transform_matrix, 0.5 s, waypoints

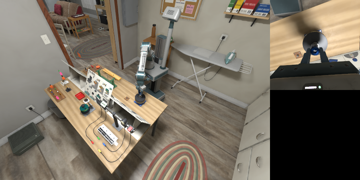R 545 385 964, -1 0 -100, 3 100 0, 29. Base. Camera 1063 966 1811, -42 -55 -72, -79 62 -1
matrix: -1.000 0.026 -0.007 0.545 0.026 1.000 0.005 0.385 0.007 0.005 -1.000 0.964; gripper: 0.029
base: 0.000 0.000 0.000

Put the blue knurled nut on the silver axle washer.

matrix: -1.000 0.028 -0.007 0.545 0.028 1.000 0.005 0.386 0.007 0.005 -1.000 0.954; gripper: 0.019
